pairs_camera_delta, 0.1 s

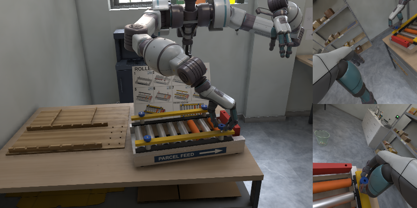R 259 81 1033, 7 89 46, 90 15 -42, 21, tips 22 37 153, 33 78 154, 9 78 154. L 616 -271 1318, 5 91 42, -4 -42 91, 119, tips 21 14 152, 30 -130 154, 6 -130 154. Base. Camera 1512, -5 -91 -42

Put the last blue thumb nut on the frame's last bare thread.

R: position x=+0 y=+6 z=+3 grip=-15 thumb thumb_x=+1 thumb_y=+8 thumb_z=-2 index index_x=+0 index_y=-4 index_z=-1 middle middle_x=+0 middle_y=-3 middle_z=-1 | L: position x=+0 y=+0 z=+0 thumb thumb_x=+0 thumb_y=+0 thumb_z=+0 index index_x=+0 index_y=+0 index_z=+0 middle middle_x=+0 middle_y=+0 middle_z=+0 | base forward=+0 left=+0 turn_left=+0.0
